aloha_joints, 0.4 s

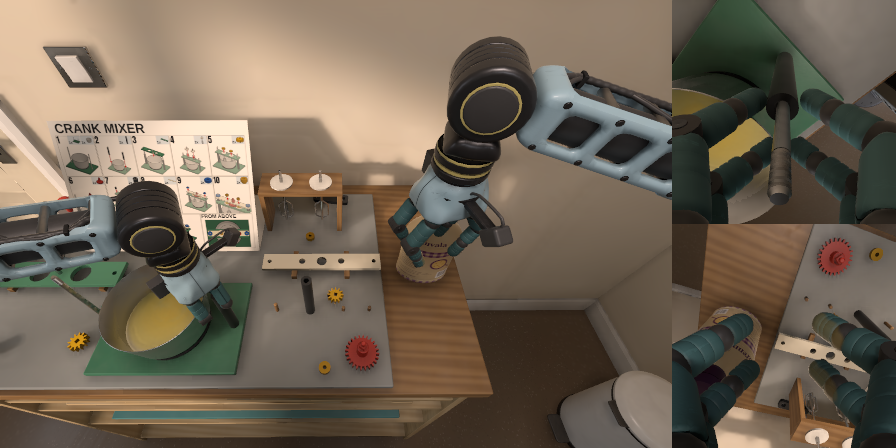R joints 91 45 -77 119 97 -101 -34, 393 -130 1142, 0 0 -100, -32 95 0, 37, tips 18 -27 130, 19 26 131, -19 26 130, -19 -26 131. L joints 90 64 -104 128 80 -79 109, 374 218 998, 1 1 -100, -71 -71 -2, 21, tips 19 18 131, 19 -19 131, -19 -9 128, -19 10 128. Torso joints 802. Base. Head 0 50. Camera 131 1 1498, 64 0 -77, 0 -100 0
[1.570, 1.125, -1.821, 2.231, 1.396, -1.374, 1.910, 0.19, 0.019, 0.018, 0.131, 0.019, -0.019, 0.131, -0.019, -0.009, 0.128, -0.019, 0.010, 0.128, 1.583, 0.781, -1.346, 2.070, 1.694, -1.770, -0.591, 0.33, 0.018, -0.027, 0.130, 0.019, 0.026, 0.131, -0.019, 0.026, 0.130, -0.019, -0.026, 0.131, 0.802, 0.000, 0.000, 0.000, 0.002, 0.873]

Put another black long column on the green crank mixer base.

[1.709, 1.155, -1.715, 2.263, 1.579, -1.526, 1.859, 0.30, 0.019, 0.025, 0.131, 0.019, -0.026, 0.132, -0.019, -0.023, 0.131, -0.019, 0.023, 0.131, 1.553, 0.673, -1.390, 2.013, 1.627, -1.730, -0.502, 0.36, 0.018, -0.028, 0.131, 0.019, 0.028, 0.131, -0.019, 0.028, 0.131, -0.019, -0.028, 0.131, 0.804, 0.000, 0.000, 0.000, 0.003, 0.873]
